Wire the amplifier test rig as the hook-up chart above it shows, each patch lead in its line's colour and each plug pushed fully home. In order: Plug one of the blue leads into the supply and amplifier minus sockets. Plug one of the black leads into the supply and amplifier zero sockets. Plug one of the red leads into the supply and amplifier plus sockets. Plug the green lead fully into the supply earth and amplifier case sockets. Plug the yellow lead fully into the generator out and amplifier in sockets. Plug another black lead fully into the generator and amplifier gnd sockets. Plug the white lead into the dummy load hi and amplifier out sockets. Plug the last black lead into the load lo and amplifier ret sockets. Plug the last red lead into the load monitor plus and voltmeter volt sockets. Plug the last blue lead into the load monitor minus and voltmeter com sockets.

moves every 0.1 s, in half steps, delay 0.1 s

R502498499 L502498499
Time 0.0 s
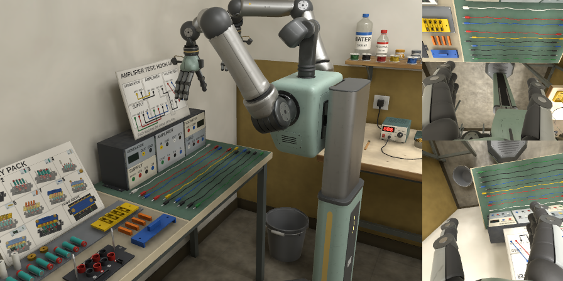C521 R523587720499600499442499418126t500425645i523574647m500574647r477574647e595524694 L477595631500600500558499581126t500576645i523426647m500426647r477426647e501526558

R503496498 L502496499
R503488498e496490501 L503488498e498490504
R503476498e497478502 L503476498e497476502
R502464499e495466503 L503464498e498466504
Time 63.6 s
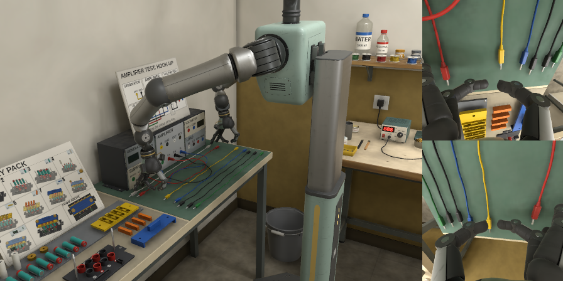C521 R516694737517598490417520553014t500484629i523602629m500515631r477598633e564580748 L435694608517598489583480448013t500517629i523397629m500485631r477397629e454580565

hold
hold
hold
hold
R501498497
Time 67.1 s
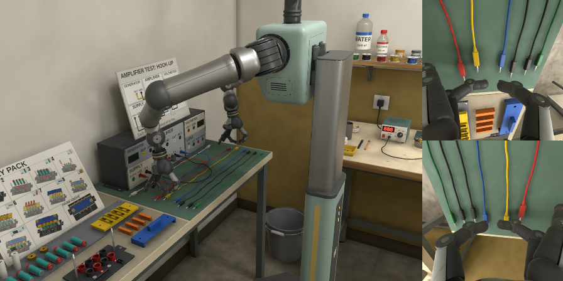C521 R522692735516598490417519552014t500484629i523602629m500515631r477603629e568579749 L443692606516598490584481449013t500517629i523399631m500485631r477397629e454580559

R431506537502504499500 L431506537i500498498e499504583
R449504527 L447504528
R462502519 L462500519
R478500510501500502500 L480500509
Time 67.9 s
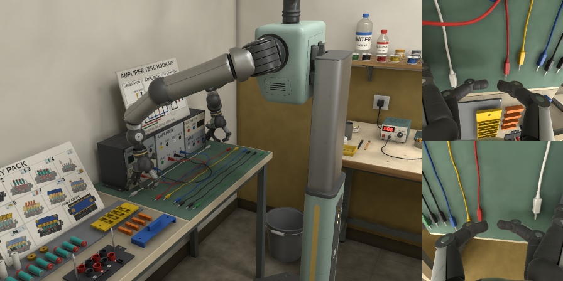C521 R505694743516598490418519553014t500484629i523603629m500515631r477603629e554581743 L426694614516598490584481449013t500517629i523397629m500485631r477397629e455581575

hold
hold
L502498496
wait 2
L503498498
hold
R502500496 L502500496
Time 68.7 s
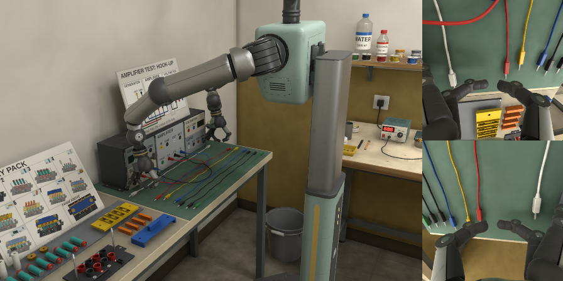C521 R505694743516598490418519553014t500484629i523603629m500515631r477603629e554581743 L426694614516598490584481449013t500517629i523397629m500485631r477397629e455581575

R503510485500494500500 L503508480499498498500
R503522473500488500500 L506518467
R503524480 L506524474502498499500
R502522492 L503522489
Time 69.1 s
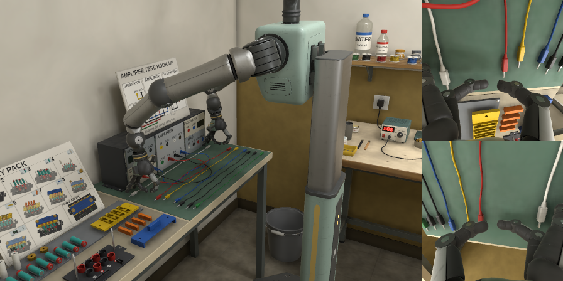C521 R506698740517598490415519549014t500484629i523603629m500515631r477603629e553583741 L427698610517598490584481450013t500517629i523397629m500485631r477397629e455583572

R503516498 L502516496
R503510498 L503510498
R511504491 L511504491
R521502481i500499501 L521502481i500501501
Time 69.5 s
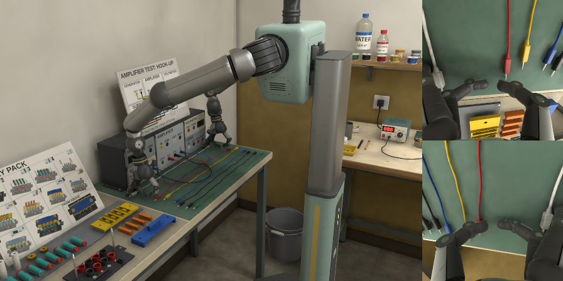C521 R506701739516598491415518549014t500484629i523604628m500515631r477604628e553585741 L427700609516598491584482450013t500517629i523396628m500485631r477396628e456585572

R530500472e515496510 L530500472
R536498466499502498500 L534498467r500502502
R540498461i500497503 L537498463i500503503
R542500460499502498500i500497503r500497502 L538500462r500503503
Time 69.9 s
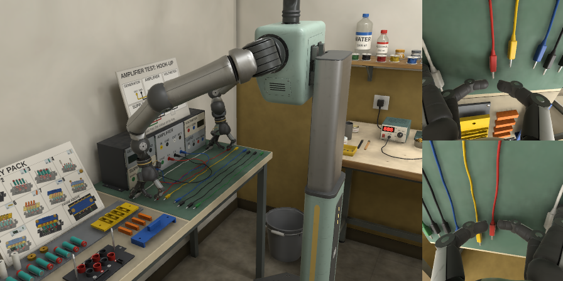C521 R514701731516598491415518550014t500484629i523604628m500515631r477604628e559584744 L435700602516598491584481450013t500517629i523396627m500485631r477396628e455584561

R538500462499502498500r500497502 L536500466499502498500e501494469
R536500466499502498500i500496503r500497502 L533498470i500502502
R532500471499502498500r500497503 L528498473
R526500476i500496504r500499501 L524500477i500501501r500503503
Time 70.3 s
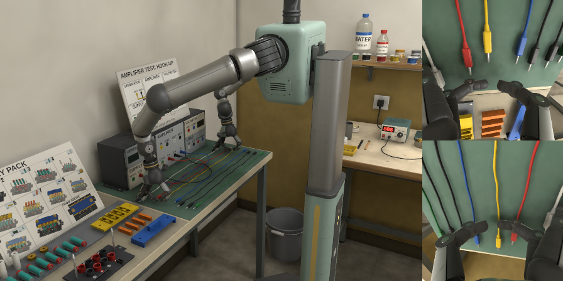C521 R520701725516598491416518551014t500484629i523603628m500515631r477603628e565585746 L440700596516598491584481449013t500517629i523396628m500485631r477397629e456583553

R514496488i500496504 L512496489
R503490498r500497503 L501490497
R498478501i500497503r500498502 L498476501r500503502
R504466500r500500501 L505464502498500501500i500501501r500500499
